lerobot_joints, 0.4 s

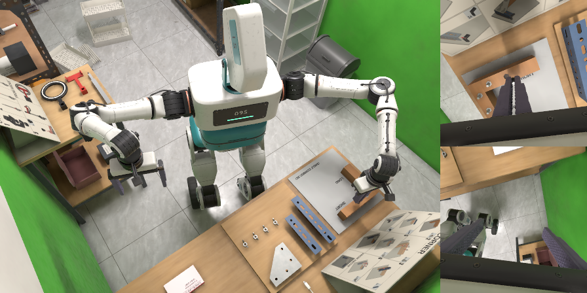R joints 147 70 -113 104 -63 115 -143, 349 -380 296, 0 0 -100, 0 -100 0, 128. L joints 117 63 -120 92 102 -84 33, 473 398 99, 0 0 -100, 14 -99 0, 6. Torso joints 276. Base. Camera 880 -246 1312, -52 12 -84, 22 98 1
{"right_j1.pos": 147.0, "right_j2.pos": 69.9, "right_j3.pos": -113.0, "right_j4.pos": 104.5, "right_j5.pos": -63.3, "right_j6.pos": 115.1, "right_j7.pos": -143.3, "right_grip.pos": 100, "left_j1.pos": 117.1, "left_j2.pos": 62.8, "left_j3.pos": -119.7, "left_j4.pos": 91.8, "left_j5.pos": 102.2, "left_j6.pos": -84.4, "left_j7.pos": 33.1, "left_grip.pos": 5, "t1.pos": 275.7, "forward.pos": 0.0, "left.pos": 0.0, "turn_left.pos": 0.0}

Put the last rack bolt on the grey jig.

{"right_j1.pos": 146.9, "right_j2.pos": 70.0, "right_j3.pos": -113.0, "right_j4.pos": 104.6, "right_j5.pos": -63.4, "right_j6.pos": 115.0, "right_j7.pos": -143.3, "right_grip.pos": 100, "left_j1.pos": 114.8, "left_j2.pos": 64.1, "left_j3.pos": -120.1, "left_j4.pos": 90.5, "left_j5.pos": 100.5, "left_j6.pos": -82.4, "left_j7.pos": 30.9, "left_grip.pos": 0, "t1.pos": 276.3, "forward.pos": 0.0, "left.pos": 0.0, "turn_left.pos": 0.0}
